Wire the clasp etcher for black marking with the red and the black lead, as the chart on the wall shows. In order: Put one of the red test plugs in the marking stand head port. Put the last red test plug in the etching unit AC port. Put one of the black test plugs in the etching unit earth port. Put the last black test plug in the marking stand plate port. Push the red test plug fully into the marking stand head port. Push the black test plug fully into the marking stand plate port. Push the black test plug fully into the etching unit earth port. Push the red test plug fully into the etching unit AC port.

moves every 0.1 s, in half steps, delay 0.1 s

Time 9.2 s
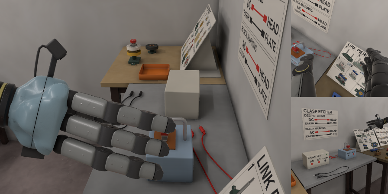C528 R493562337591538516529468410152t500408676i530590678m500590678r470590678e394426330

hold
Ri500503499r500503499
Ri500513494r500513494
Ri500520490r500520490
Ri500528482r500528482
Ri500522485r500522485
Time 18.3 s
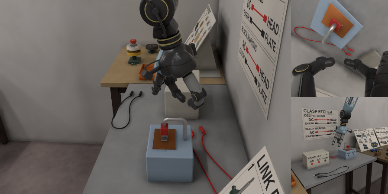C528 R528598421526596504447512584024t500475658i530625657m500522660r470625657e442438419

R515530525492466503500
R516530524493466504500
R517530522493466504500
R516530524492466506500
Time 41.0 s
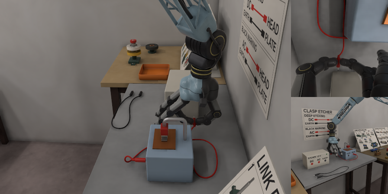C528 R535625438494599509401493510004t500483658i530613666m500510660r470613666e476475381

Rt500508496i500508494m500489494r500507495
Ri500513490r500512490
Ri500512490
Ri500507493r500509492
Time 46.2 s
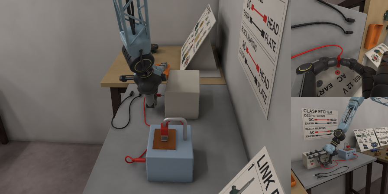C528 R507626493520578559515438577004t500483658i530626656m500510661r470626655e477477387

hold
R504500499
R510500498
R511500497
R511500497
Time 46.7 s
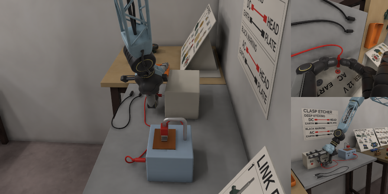C528 R508626493520578559515438577004t500483658i530626656m500510661r470626655e478478387

R511500497
R510500498
R507500498
R508500497
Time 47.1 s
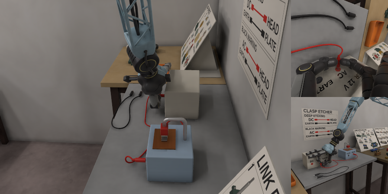C528 R511626492520579559515438577004t500483658i530626656m500510661r470626655e478479386

R508498497
R510498498
R510498498
hold
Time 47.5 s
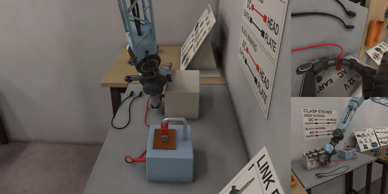C528 R512626492520579559515438577004t500483658i530626656m500510661r470626655e478479386

hold
R507498498500500500500
R508498497500498503500
hold
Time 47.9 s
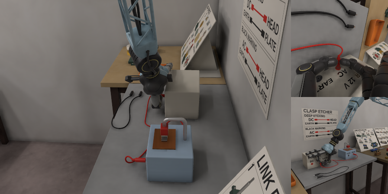C528 R512626492519579559515439577004t500483658i530626656m500510661r470626655e478479385

R508498497
R508498500
R510500498
hold
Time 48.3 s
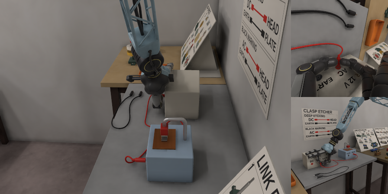C528 R512626492518579559515439578004t500483658i530626656m500510661r470626655e478480385

R507498498
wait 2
Rt500504498i500501499m500494497
R504498499t500499500i500501500m500499500
Rm500501500
Rt500499500
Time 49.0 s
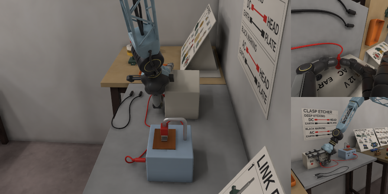C528 R513626492518579559515439578004t500483658i530626656m500510661r470626655e478479385

R503500500t500499500m500502500
Rt500498500m500502500
Rt500494500m500506500
Rt500491500i500499501m500510500r500499501
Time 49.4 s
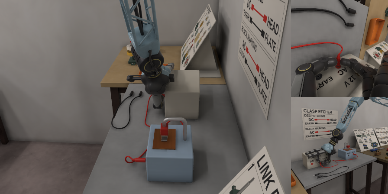C528 R513626491519579559515439578007t500481658i530626656m500512661r470626655e478479385

Rt500491500m500511500
Rt500495500
Rt500499499m500504499r500499501
hold
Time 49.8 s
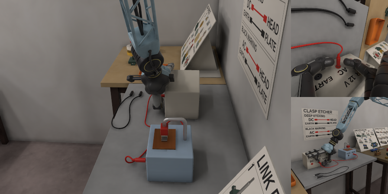C528 R513626491519579559515439578026t500473658i530625657m500523661r470625656e478479385

R498490493t500502500m500499500
R494472480m500499500
R490466476496494499500
R487476487486488495500
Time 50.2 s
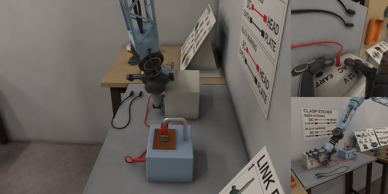C528 R512622489519579558515439578025t500475658i530625657m500523660r470625657e476474383

R485486505480482492500
R482492513477478489500
R479494513479474488500
R478496517480472486500
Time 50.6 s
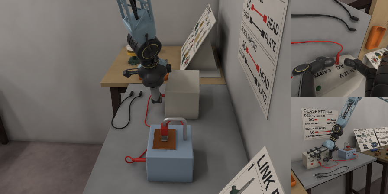C528 R509620489517585550499450586024t500475658i530625657m500523660r470625657e469464399

R479496519481472488500
R479496519480472489500
R479498519480470489500
R479500522481470490500
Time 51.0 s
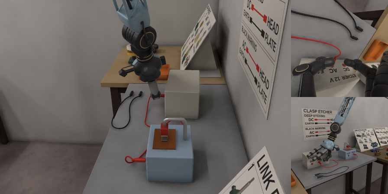C528 R504619493515590541475463590024t500475658i530625657m500523660r470625657e463458414

R481500520483470492500
R483500520481470493500
R482500522483468495500
R482502522484468496500
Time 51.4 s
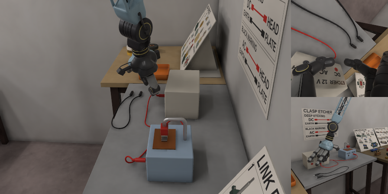C528 R500619498512594532453477585024t500475658i530625657m500523660r470625657e458456425

R485502521484468499500
R486502523484468499500
R488502524486468500500e498512528
R490502521487468502500e503516520
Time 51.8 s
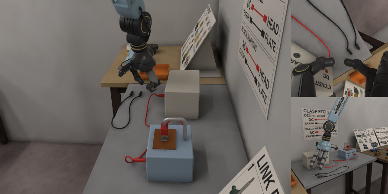C528 R496620502507597524433487573024t500475658i530625657m500523660r470625657e457458431

R492502520486466503500e510522513
R492504520487466504500
R492504520489466506500
R493506519490468507500
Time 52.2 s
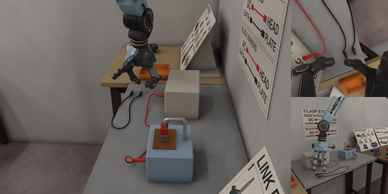C528 R494621507500599515417491554024t500475658i530625657m500523660r470625657e460463432

R495506517492468506500
R496506516493468507500
R497506511493470507500
R499508507494474509500
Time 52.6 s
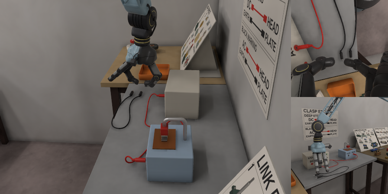C528 R492622510492599508406490533024t500475658i530625657m500523660r470625657e465470433

R497506506496478507500
R499506501497484506500
R499504501497490503500
hold
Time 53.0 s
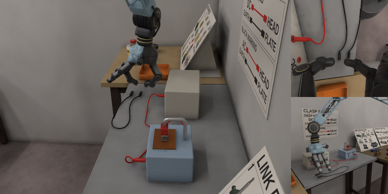C528 R492624510486599503403486519024t500475658i530625657m500523660r470625657e467475433

R499500501
hold
hold
R497518503
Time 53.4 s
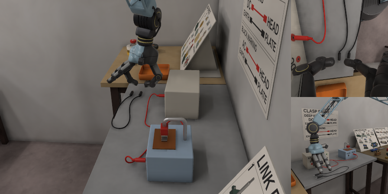C528 R492624511486599502403486518024t500475658i530625657m500523660r470625657e467475433

R494536503
R494546503
R496544504
R496536501
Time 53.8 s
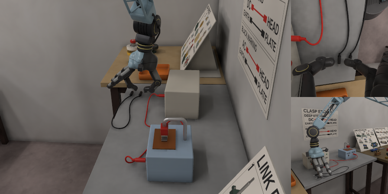C528 R491633512486599502403486518024t500475658i530625657m500523660r470625657e469481436

R497524500
R499510499
hold
hold
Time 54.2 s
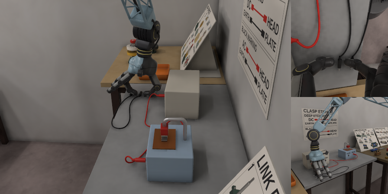C528 R491635512487599502403486518024t500476657i530625657m500523660r470625657e470483437

R499504501t500500501m500498500
Rt500504501m500495500
Rm500495500
R497504500m500495500
Rt500503501m500495500
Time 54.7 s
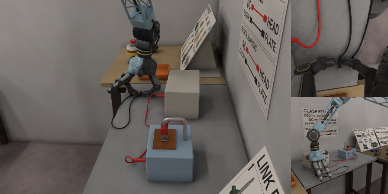C528 R491636512487599502403487518015t500479657i530625657m500518660r470625657e469483438

Rt500503501m500495500
Rm500495500
Rt500503500m500495500
Rt500504500m500495500
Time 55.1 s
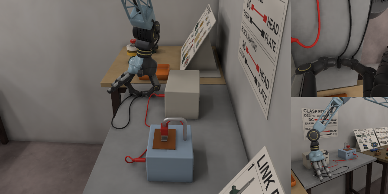C528 R491636512487599502403487518007t500482658i530625657m500512660r470625657e469483438

Rm500500499
Rt500501499i500498501m500495497r500498502
Ri500497503r500495504
Rt500501499i500497503m500493497r500494505
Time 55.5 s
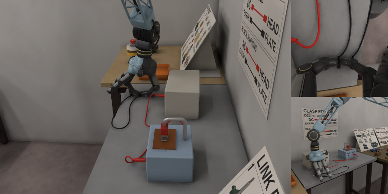C528 R491636512487599502403486518005t500483657i530623658m500512660r470623658e470483438

Ri500495504r500494505
Ri500497502
Rm500495498
R500500500r500498501
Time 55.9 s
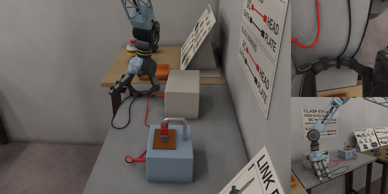C528 R491636512487599502403486518005t500483657i530615665m500511660r470618663e470483438

R500492500
R501480499
R501466499
R503460500
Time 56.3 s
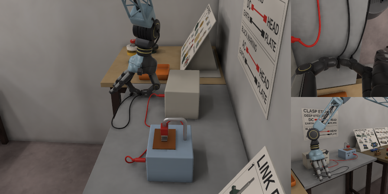C528 R491632512486599502403486518004t500483657i530614666m500510660r470616663e469480436

R503460500
R503466497
R501478499
hold
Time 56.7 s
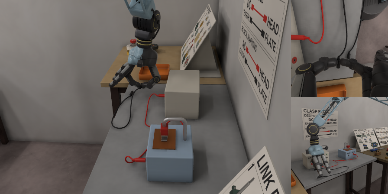C528 R491625511487599502403486518004t500483657i530614666m500510660r470616663e467476434

hold
hold
Rt500503499i500505496r500505496
Rr500507495
hold
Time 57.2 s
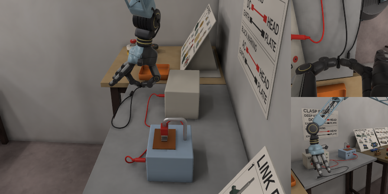C528 R491625512486599502403486518004t500483657i530615665m500510660r470618662e467476434

Ri500505496r500505496
Ri500505496r500504497
Ri500505496
Ri500505496
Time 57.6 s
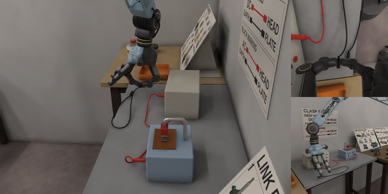C528 R491625512486599502403486518004t500483658i530620662m500510660r470625656e467476434

hold
hold
R501496499503508497500
R500492497504516496500
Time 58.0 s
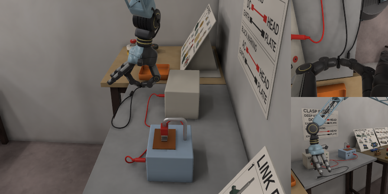C528 R492625512487599503403487520004t500483658i530622660m500510660r470626655e467475434

R500490492507522496500
R501492487508528494500
R501494482510532496500
R498494479510532496500
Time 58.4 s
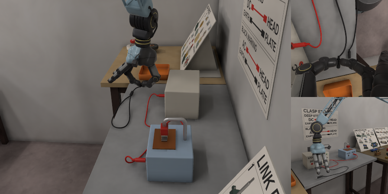C528 R492623509492599511409488539004t500483658i530622660m500510660r470626655e464469431

R501496476511534497500
R501498473511534497500
R502498472513534498500
R502498472513534498500
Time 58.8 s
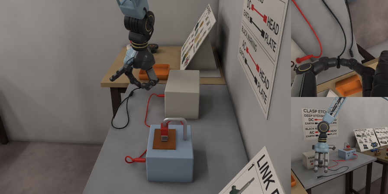C528 R492623504498598521421486560004t500483658i530622660m500510660r470626655e462463427

R502498472513534501500
R502500472514532503500
R504500473516532504500
R502500472514532505500
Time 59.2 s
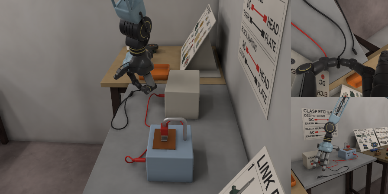C528 R493622499503595531439477576004t500483658i530622660m500510660r470626655e462460421

R502500472514532505500
R504500473516530507500
R504500473517530508500
R502500472517530511500
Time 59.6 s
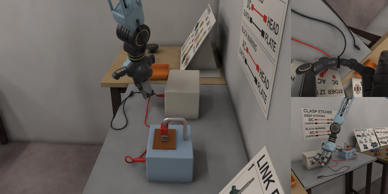C528 R494622493507591540460466585004t500483658i530622660m500510660r470626655e465460411

R501500473517530511500
R502502472519530512500
R502504475519528512500
R505504474520526514500
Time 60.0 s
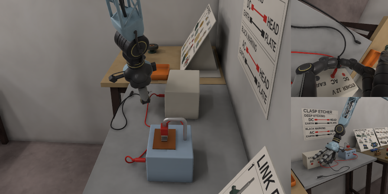C528 R495622487509586550483452586004t500483658i530622660m500510660r470626655e470465394

R504504479519526515500
R505504480519526515500
R505504486517522514500
R507504490516518512500
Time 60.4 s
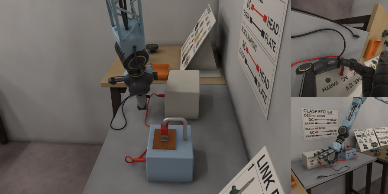C528 R496623483510580559505441580004t500483658i530622660m500510660r470626655e475474376

R504504493513512510500
R503504497510510507500
hold
hold
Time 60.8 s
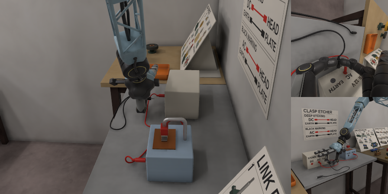C528 R497624482511577563514436575004t500483658i530622660m500510660r470626655e477481367

hold
hold
R514506488
R528512477501502501500
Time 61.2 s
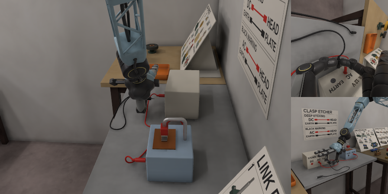C528 R498624481511577563514436575004t500483658i530622660m500510660r470626655e477482366

R534510477
R528504485
R515502495
hold
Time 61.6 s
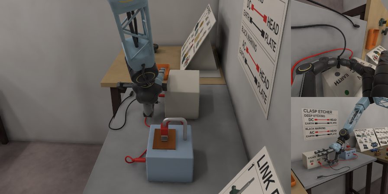C528 R504626478511576564515435575004t500483658i530622660m500510660r470626655e477485361

hold
hold
R504500499
R508500497499502501500
R511500497
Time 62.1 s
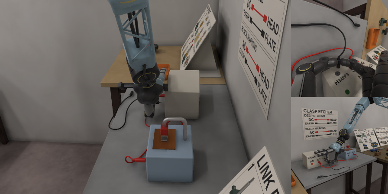C528 R504626478511576564516436575004t500483658i530622660m500510660r470626655e477485361

R513498498
R511498497
R508500497
R507500498
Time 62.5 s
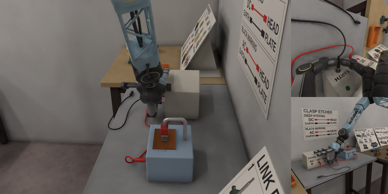C528 R507626477511577563516436575004t500483658i530622660m500510660r470626655e477485361

R508500500
R510500498
R508500497
hold
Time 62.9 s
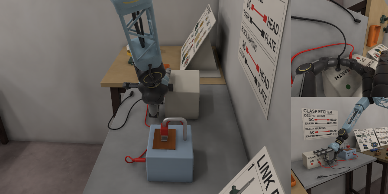C528 R508626477511577563516436575004t500483658i530622660m500510660r470626655e477486361

R507498498
hold
hold
hold
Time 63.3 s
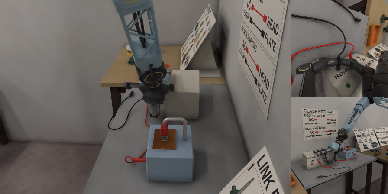C528 R509626477511577563516436575004t500483658i530622660m500510660r470626655e477486361

hold
R500500500
R501500499499498499500
R501500499500496497500
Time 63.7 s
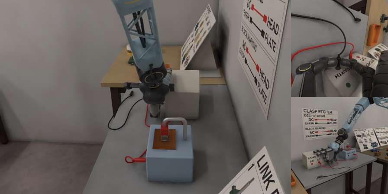C528 R509626477511577563516436575004t500483658i530622660m500510660r470626655e477486361

R503500500501496499500
R504500499
R504500499
R504500499
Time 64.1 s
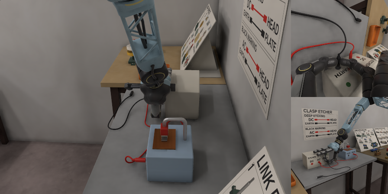C528 R510626476510576564514435575004t500483658i530622660m500510660r470626655e478487360

R504500499
R506500500
R504500499
hold
